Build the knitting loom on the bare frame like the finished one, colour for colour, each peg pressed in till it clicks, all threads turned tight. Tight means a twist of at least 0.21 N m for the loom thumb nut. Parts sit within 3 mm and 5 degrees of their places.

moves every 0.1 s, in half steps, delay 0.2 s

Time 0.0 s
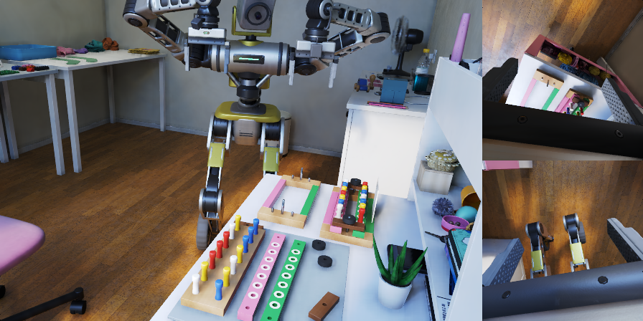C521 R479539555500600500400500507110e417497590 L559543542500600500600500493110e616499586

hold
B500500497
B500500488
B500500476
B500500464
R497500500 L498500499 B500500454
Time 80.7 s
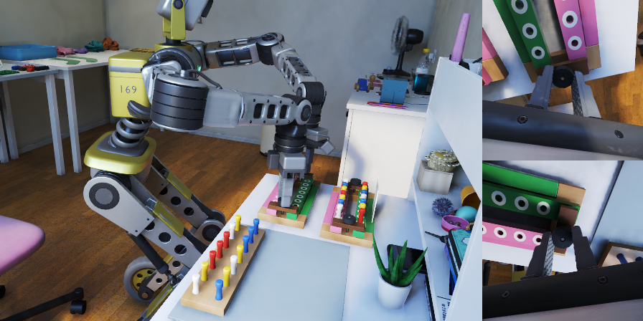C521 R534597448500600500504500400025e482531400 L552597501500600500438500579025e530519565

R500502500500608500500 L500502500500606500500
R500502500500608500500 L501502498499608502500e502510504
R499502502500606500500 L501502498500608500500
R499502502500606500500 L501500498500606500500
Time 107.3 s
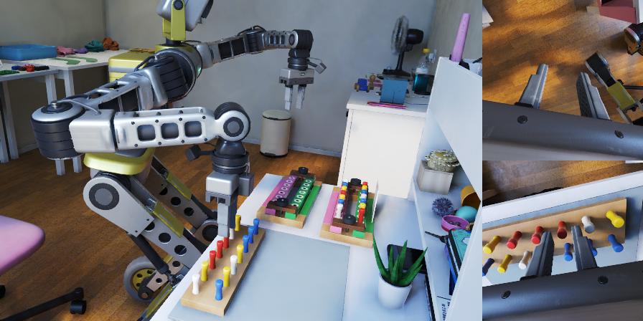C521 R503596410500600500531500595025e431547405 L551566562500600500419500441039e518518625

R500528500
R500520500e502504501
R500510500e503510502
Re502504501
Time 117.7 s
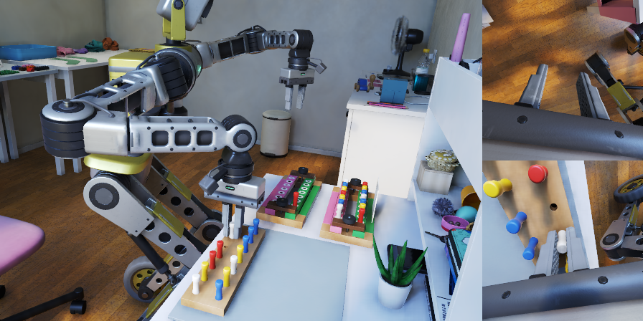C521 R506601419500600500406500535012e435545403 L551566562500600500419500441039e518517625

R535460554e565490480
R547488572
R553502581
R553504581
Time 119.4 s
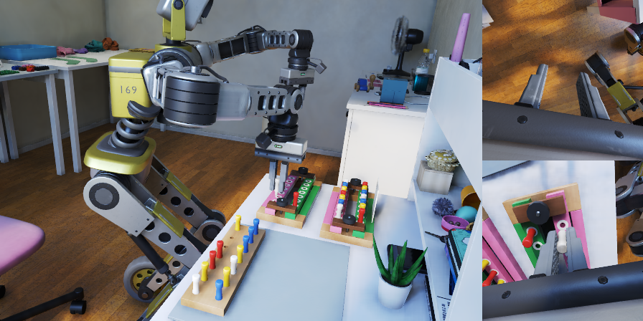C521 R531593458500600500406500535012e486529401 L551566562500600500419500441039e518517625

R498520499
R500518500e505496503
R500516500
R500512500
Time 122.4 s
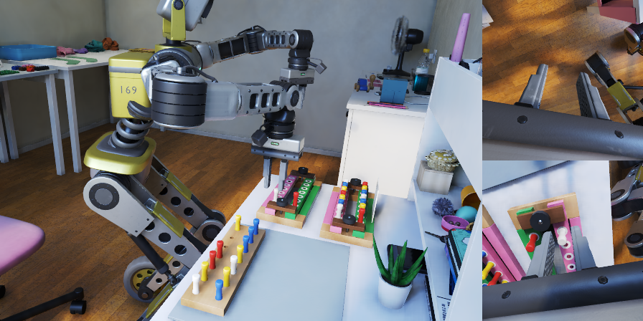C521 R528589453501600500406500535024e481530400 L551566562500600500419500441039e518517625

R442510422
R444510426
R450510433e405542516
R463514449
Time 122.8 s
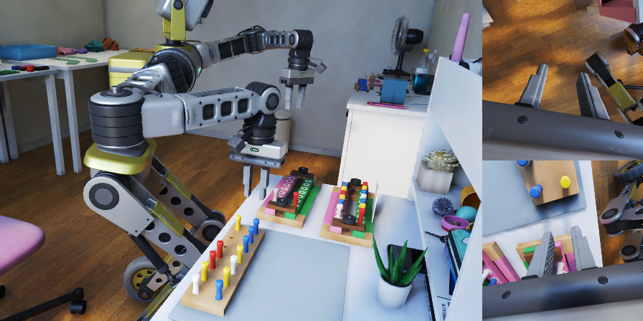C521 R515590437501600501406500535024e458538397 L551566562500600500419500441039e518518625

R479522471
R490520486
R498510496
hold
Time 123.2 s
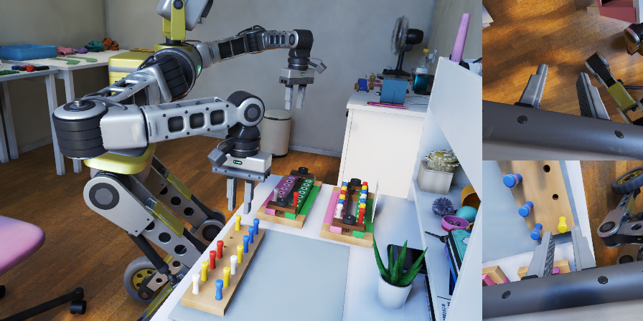C521 R508594428500600501406500535024e442544401 L551566562500600500419500441039e518517625

hold
R500500500
R500508500
R500520500
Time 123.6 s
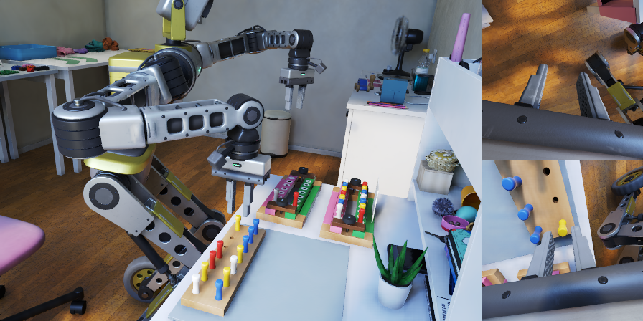C521 R508594427500600500406500535024e441544401 L551566562500600500419500441039e518517625

R500528500
R500532500
R500530500
R500524500
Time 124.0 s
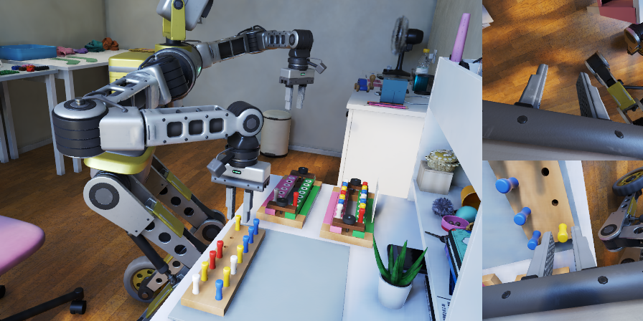C521 R508599427500600500406500535024e441544401 L551566562500600500419500441039e518517625

R498514499
R500506500
R500502500
hold
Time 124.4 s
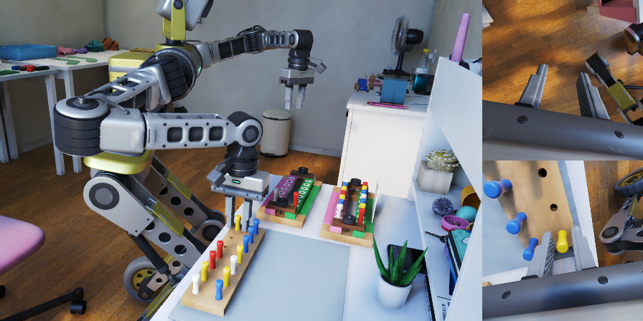C521 R508603427500600500406500535024e441543400 L551566562500600500419500441039e518517625

R500500500500500500477
hold
hold
hold
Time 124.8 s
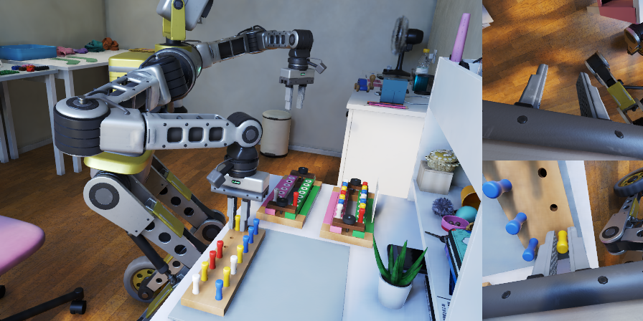C521 R508603427500600500406500535012e441543400 L551566562500600500419500441039e518517625

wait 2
R500476500
R503450502e504508501
R521438519e535502493
R541440539
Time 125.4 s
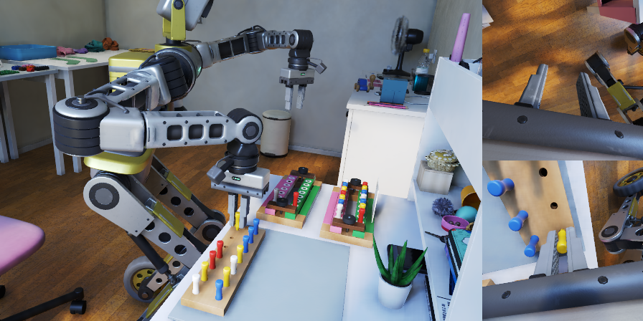C521 R508600427500600500406500535012e441543401 L551566562500600500419500441039e518517625

R561458555
R574478565
R578488570
R577488571
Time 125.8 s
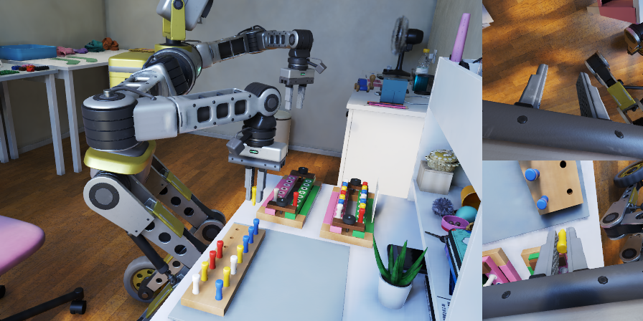C521 R519589437500600500406500535012e455539398 L551566562500600500419500441039e518517625

R576488569
R575492567
R566506559
R551522546e567480533
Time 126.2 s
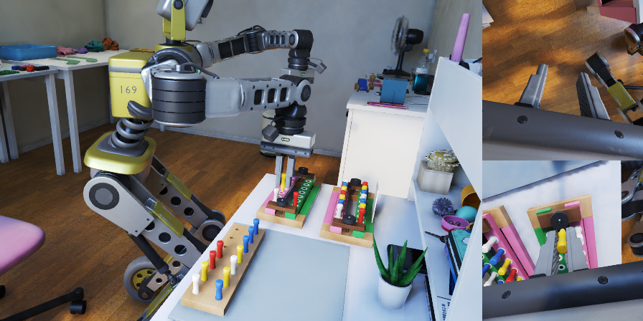C521 R536587451500600500406500535012e482529400 L551566562500600500419500441039e518517625

R527532524
R510532507
R500522500
hold
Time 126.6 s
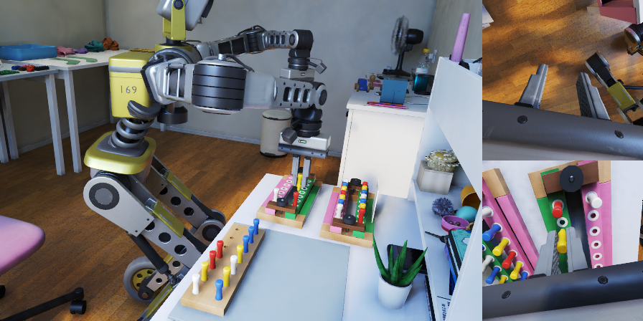C521 R545591460500600500406500535012e497524407 L551566562500600500419500441039e518517625

hold
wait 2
R500510500
R500520497
R500522497
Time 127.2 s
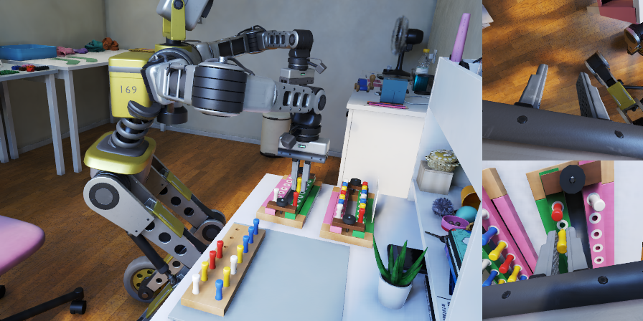C521 R544593460500600500406500535012e497525407 L551566562500600500419500441039e518517625

R500518500
R502516501
R500514500
hold
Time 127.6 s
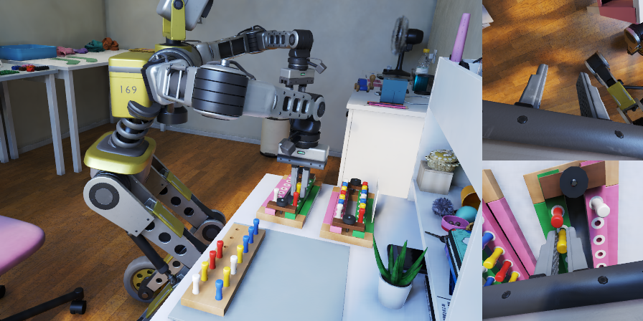C521 R544597459500600500406500535012e498527407 L551566562500600500419500441039e518517625

R500506500
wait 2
R500514500
R500522497
R500524497
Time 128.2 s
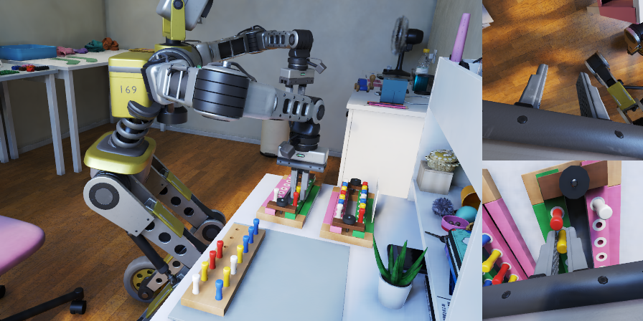C521 R544599459500600500406500535012e498527407 L551566562500600500419500441039e518517625

R500520497
hold
R500518497
R498510499
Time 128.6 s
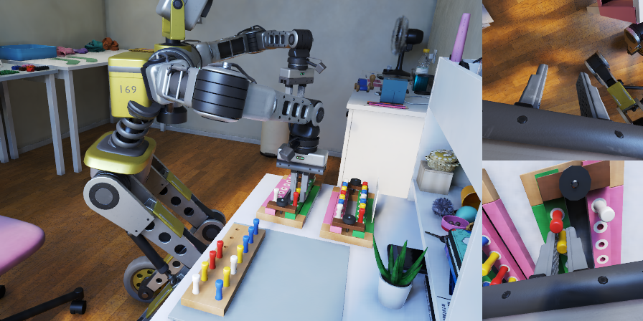C521 R545600459501600500406501535012e498528407 L551566562500600500419500441039e518517625

R500502500
R500500500
hold
hold
hold
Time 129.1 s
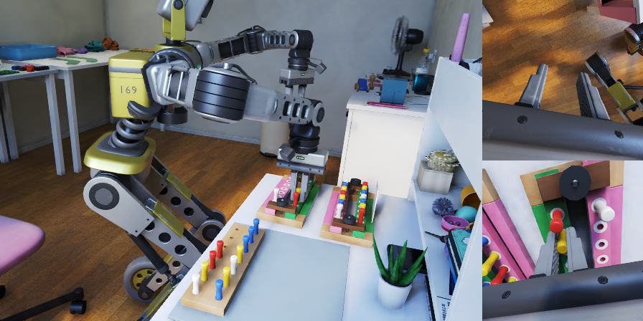C521 R545600459500600500406500535012e498528407 L551566562500600500419500441039e518518625

R500500500500500500512
hold
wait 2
R500494500
R500472500
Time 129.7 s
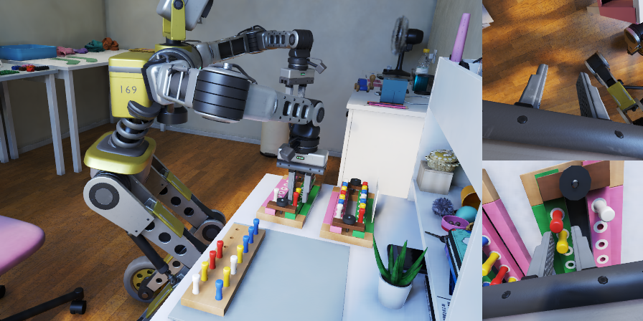C521 R545600459500600500406500535024e498528407 L551566562500600500419500441039e518517625

R498450496
R482442477
R465448453
R448474431
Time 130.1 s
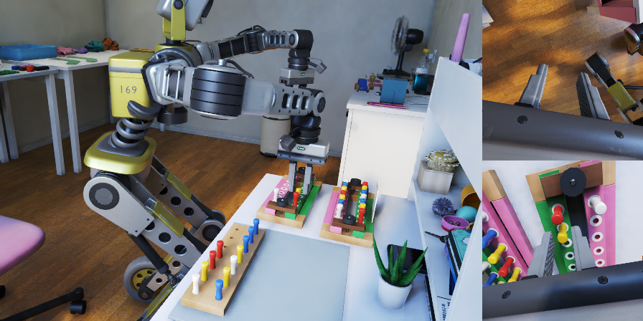C521 R544593459500600500406500535024e497526406 L551566562500600500419500441039e518517625

R440500418
R435512412
R435512412
R438512417499500502500
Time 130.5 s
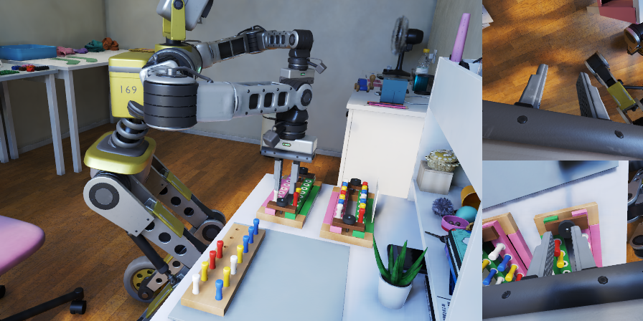C521 R532588443501600501406500535024e478530399 L551566562500600500419500441039e518517625

R444514426e411542505
R461520451
R480524473
R493518490
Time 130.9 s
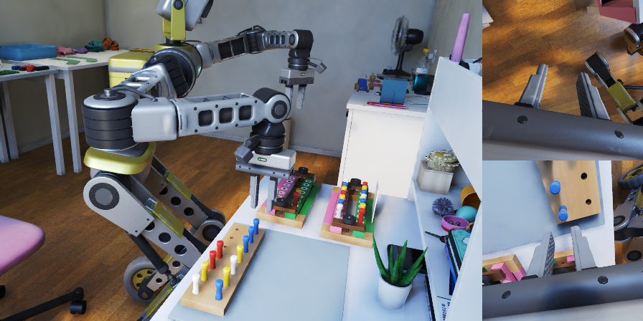C521 R519591427500600501406500535024e455539398 L551566562500600500419500441039e518517625

R500506497
R500500500
hold
R500502500
R500514500
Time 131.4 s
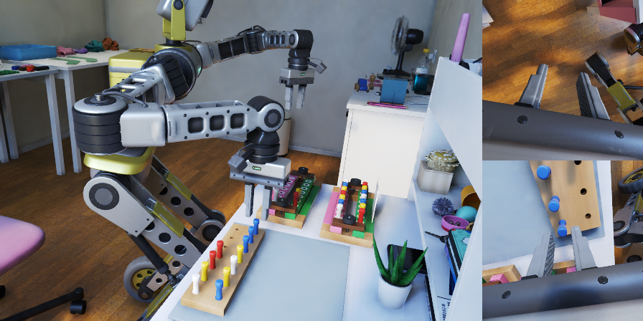C521 R518594424500600500406500535024e450541398 L551566562500600500419500441039e518517625

R500526500
R501532498
R501532498
R500526500
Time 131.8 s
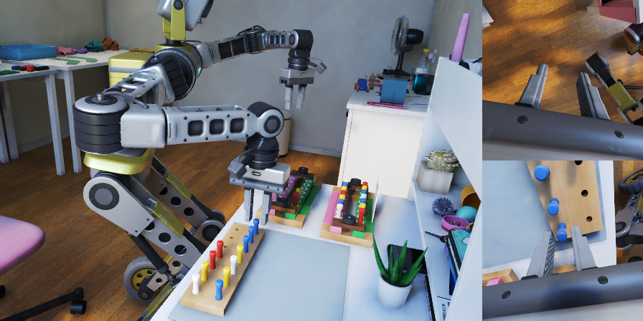C521 R518598424500600500406500535024e450541398 L551566562500600500419500441039e518517625

R500518500
R500510500
hold
hold
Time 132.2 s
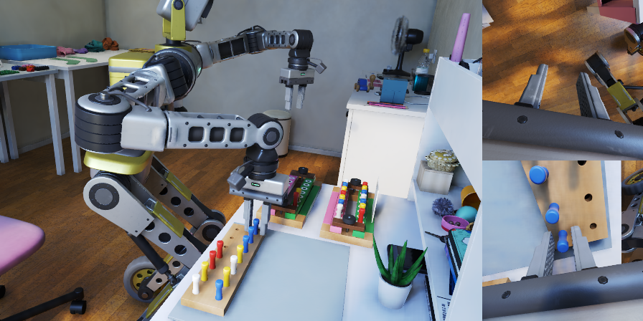C521 R518603424500600500406500535024e451540398 L551566562500600500419500441039e518517625

R500500500500500500477
hold
hold
hold
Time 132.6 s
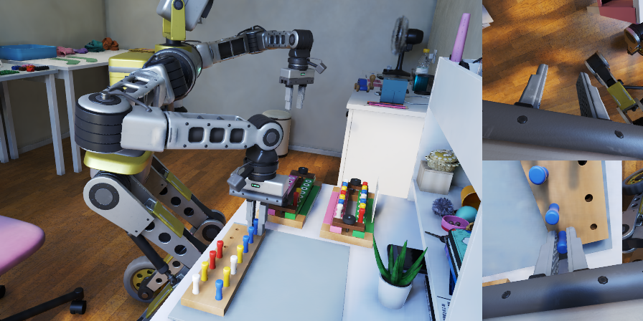C521 R518603424500600500406500535012e451540398 L551566562500600500419500441039e518517625

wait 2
R500478500
R500456503
R507440522
R516438543
R525454564
